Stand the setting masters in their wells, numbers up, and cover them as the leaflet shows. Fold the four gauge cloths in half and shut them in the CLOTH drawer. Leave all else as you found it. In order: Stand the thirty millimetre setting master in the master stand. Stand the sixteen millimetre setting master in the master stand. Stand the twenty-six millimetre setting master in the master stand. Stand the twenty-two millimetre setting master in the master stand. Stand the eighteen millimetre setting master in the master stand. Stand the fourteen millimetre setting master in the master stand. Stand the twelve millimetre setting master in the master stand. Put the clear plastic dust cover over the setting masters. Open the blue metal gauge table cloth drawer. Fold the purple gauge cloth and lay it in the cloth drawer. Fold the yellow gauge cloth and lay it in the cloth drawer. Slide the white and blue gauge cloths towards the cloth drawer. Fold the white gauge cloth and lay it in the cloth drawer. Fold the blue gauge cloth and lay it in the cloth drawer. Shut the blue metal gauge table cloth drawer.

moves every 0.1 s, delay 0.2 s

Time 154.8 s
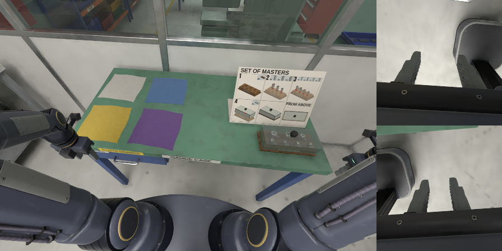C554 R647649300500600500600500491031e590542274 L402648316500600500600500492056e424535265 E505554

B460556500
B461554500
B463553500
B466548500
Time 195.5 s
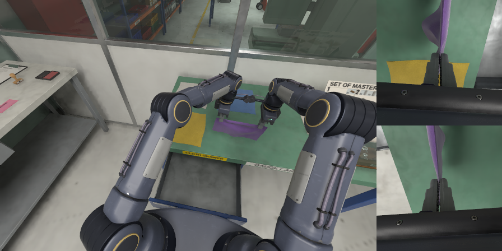C550 R589651374499600500524500597002e577559303 L543652385500600500475500403002e489578329 E510550

hold
hold
hold
hold
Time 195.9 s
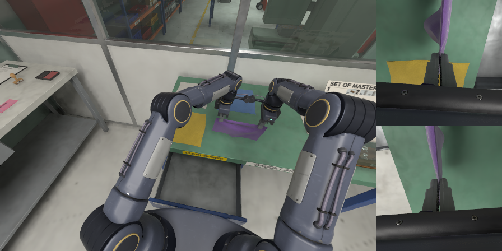C550 R589651374499600500524500597002e577559303 L543652385500600500475500403002e489578329 E510550

hold
hold
hold
hold
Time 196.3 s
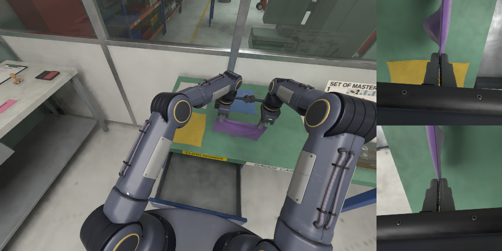C550 R589651374499600500524500597002e577559303 L543652385500600500475500403002e489578329 E510550

R493499494 L494500494500499499500
R487499489500499500500 L488500488500498499500
R481499483 L480498482
R477499479500499500500 L476498478500499500500
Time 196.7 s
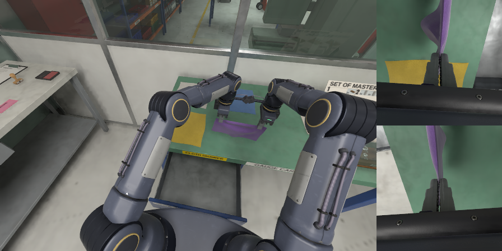C550 R586651371499600500524501597002e576558302 L541652382500600500477500403002e486575328 E510550

R475499477 L475499477
R476499478500499499500 L475500477
R476499479e488488489 L475500477500499500500
R476499478e489489489 L475499477
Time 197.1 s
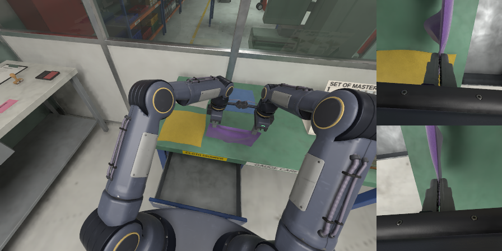C550 R575652361500600500522500597002e573551296 L529652372500600500478500403002e476563324 E510550

R475499477e491490489 L475499477
R476499477500499500500e492490489 L476499477
R476500478 L476499477
R476500478 L476500477499499500500
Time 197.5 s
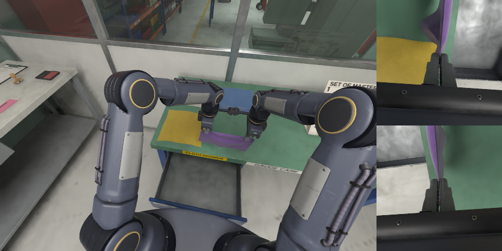C550 R565651352500600500522500598002e569546290 L519652362501600500479501402002e467555319 E510550

R477501478 L477501477
R479502477 L478502476
R480504476499499500500 L480504475
R482505476 L482506475
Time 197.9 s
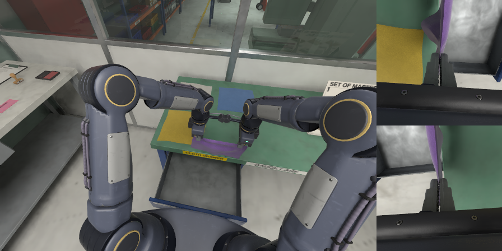C550 R556653343500600500521500598002e566542285 L510653352501600500479500402002e460549313 E510550

R484508474 L483508474500499501500
R485510474 L485510474
R487512474500499501500 L487512473
R488513473 L488513472
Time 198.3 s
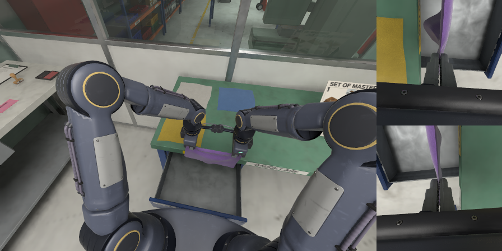C550 R549657332500600499521501598002e564540282 L503657342500600500480500402002e456546309 E510550

R489513473 L489513473
R489514472 L489514472
R489514473 L489514472
R489514473 L489514472500499500500
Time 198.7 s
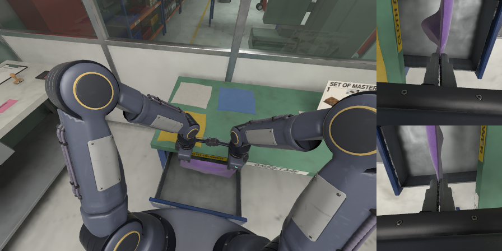C550 R545662322499600499520501598002e562539280 L499662332500600500480500402002e455544306 E510550

R489514473500499500500 L489515473
R490515475 L490515474
R491517477 L491517476
R492519479 L492519478
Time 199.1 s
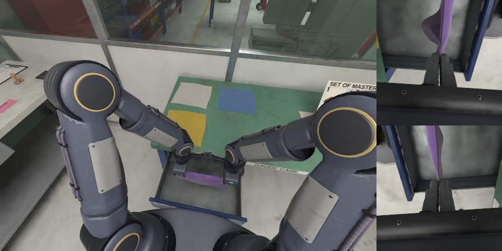C550 R540670310500600499519501598002e557540281 L494670319500600500481500402002e458543305 E510550

R494522482 L494522482
R495525484 L495525484
R497527487 L496527488
R498528489 L497528490
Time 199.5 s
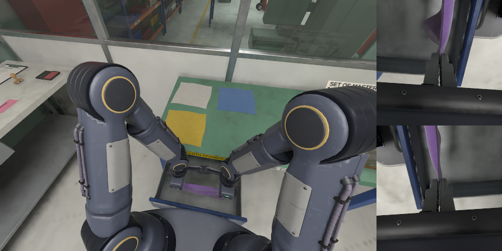C550 R537680303500600499519501598002e548544288 L491680312500600500481500402002e469546307 E510550

R498527491 L498527491
R498524493 L499524492
R499519494 L499519494
R499514496 L499513496
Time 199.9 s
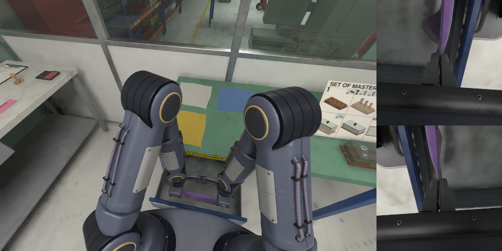C550 R536690300500600499519501598002e538553299 L491691309500600499481499402002e489554309 E510550

R499507497 L500507498
hold
R500499499
hold
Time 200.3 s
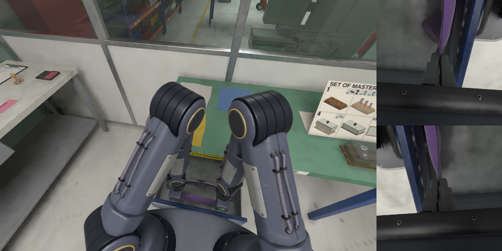C550 R536694299499600499519501598002e535557302 L491695308500600500481500402002e496558308 E510550

hold
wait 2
R500500500
L501500499
hold
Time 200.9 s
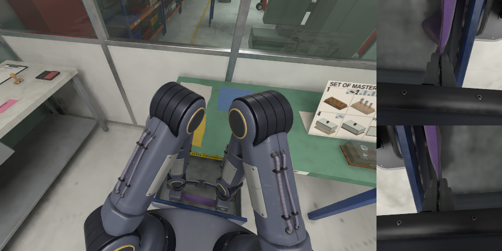C550 R536694299499600499519501598002e535557302 L491695308500600500481500402002e496558308 E510550

hold
hold
hold
hold
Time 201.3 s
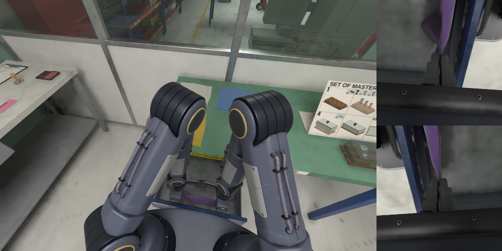C550 R536694299499600499519501598002e535557302 L491695308500600500481500402002e496558308 E510550

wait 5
R501503500501499499500 L499502501e498503504
R502507501 L498506502e501507506
R502510503 L499509504e506511507
R502513505 L500512505e509513508
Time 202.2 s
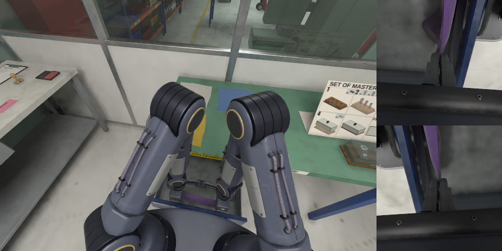C550 R537695300500600500519500598002e533559303 L491696308500600500481500402002e496559309 E510550

R502513505 L500512506e508514508
R501512506 L500512506e505513508
R502511508 L501511508e502512509
R502511509 L502510509e500510510
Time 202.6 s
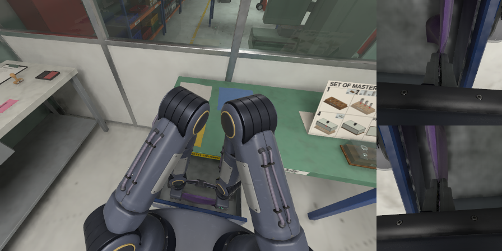C550 R537702303500600500519500598002e533564308 L491702312500600500481500402002e500565313 E510550

R502510509 L502509510e499510510
R502510510 L502509510e498510510
R503510511 L502510510e497510511
R503510510 L502510511e496510511
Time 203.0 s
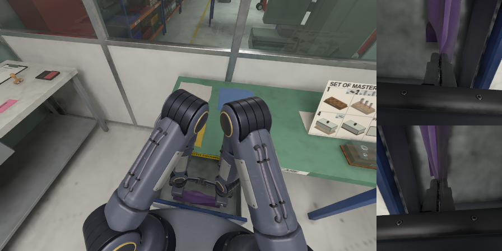C550 R538706307500600500519500598002e534569312 L492706316500600500481500402002e499569317 E510550

R502509511 L501509511e495509511
R502508511 L502508511e494508510
R503508511 L502509511e494509510
R503508511 L502508511e493509510
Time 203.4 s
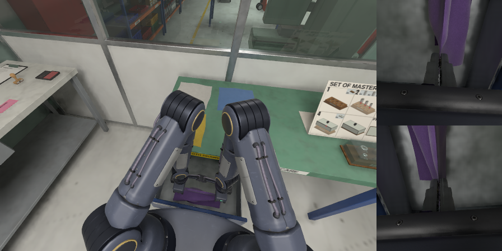C550 R539710312500600500519500598002e536573315 L493710321500600500481500402002e497573321 E510550

R502508512 L502508512e492508511
R503509512 L502508512e491509511
R503509512 L502508511
R503508512 L502508512
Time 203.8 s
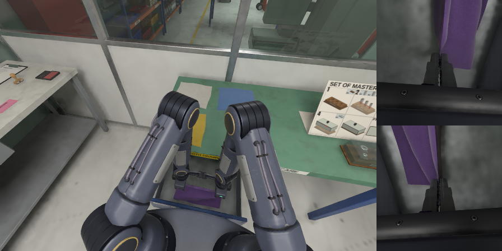C550 R540715318500600500519500598002e539577318 L494714327500600500481500402002e494577326 E510550

R502507511 L502508512
R502507511 L502507512e494509507
R503507513 L502507512e494508507
R503506513 L502506513e490508509
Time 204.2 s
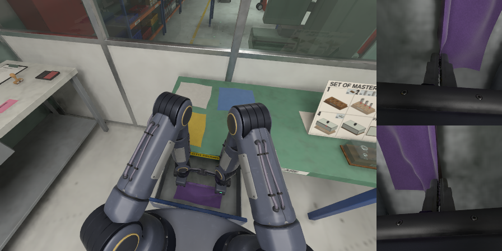C550 R541718322500600500519500598002e542581320 L495718331500600500481500402002e490581330 E510550

R503505512 L502505512e489508509
R503505510 L502505510
R502504508 L502504508501500499500
R501502505 L501502506
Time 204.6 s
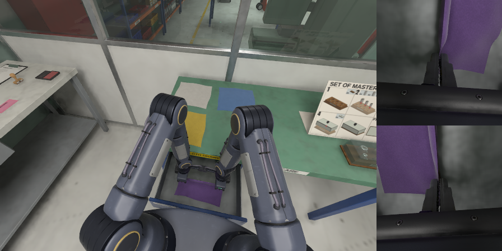C550 R542721328500600500519500598002e545584322 L496721337500600500481500402002e486584333 E510550

R501501502
L500500500
hold
hold
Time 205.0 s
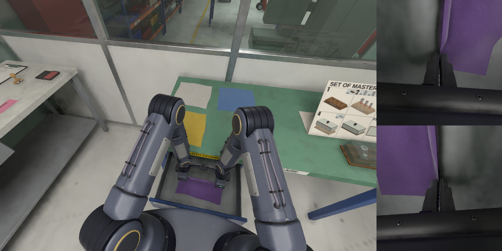C550 R543721329500600500519500598002e546585322 L496721338501600500481500402002e485585334 E510550

R500500500 L499501500500499501500
R500502500 L499502500
R500504500 L500504500500500501500
R500505500 L500505500
R500505499 L500505500
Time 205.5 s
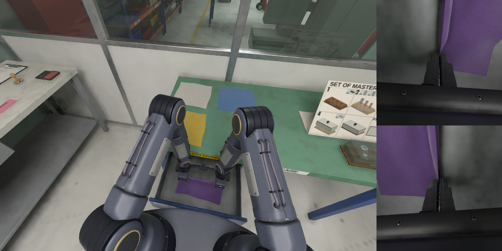C550 R543722330500600500519500598002e546586322 L496722339500600500482500402002e486586334 E510550

R500503499
L500501500
hold
hold
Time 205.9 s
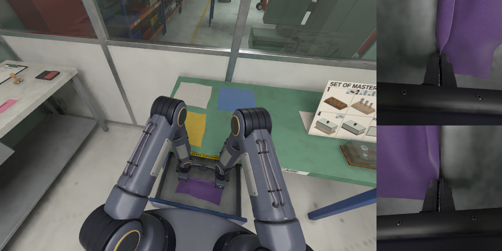C550 R542724330500600500519500598002e545587323 L496724339500600500481500402002e487587335 E510550

hold
R501500500500500500524 L499500499500500500524
hold
R500500499
hold
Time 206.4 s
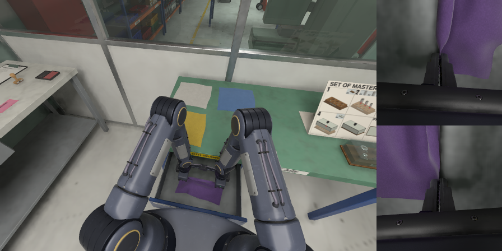C550 R543724330500600500519500598011e546587323 L496724339500600500481500402002e486588335 E510550

hold
hold
hold
hold
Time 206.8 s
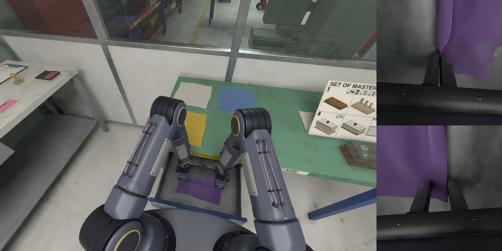C550 R543724330500600500519500598026e546587323 L496724339499600500481500402020e486588335 E510550

hold
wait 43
R500493499501501500500 L500493499
R500486498 L500486498500501499500
R500479497 L500478497
